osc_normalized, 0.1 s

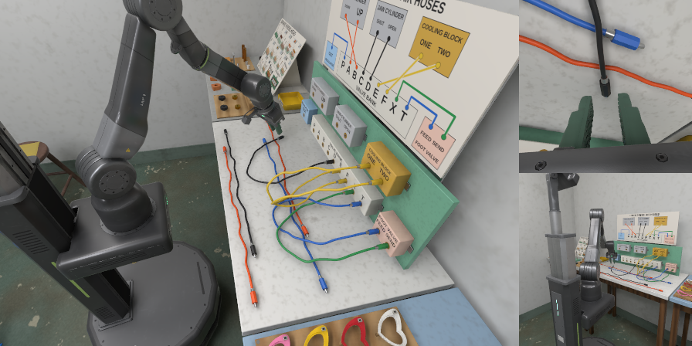R 630 178 860, 41 15 -90, -35 94 0, 25. Base. Camera 278 -635 1439, 24 70 -68, 94 -33 0

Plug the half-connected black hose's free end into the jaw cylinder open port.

[0.030, 0.010, -0.048, 0.006, 0.000, 0.000, 0.55, 0.000, 0.000, 0.000]
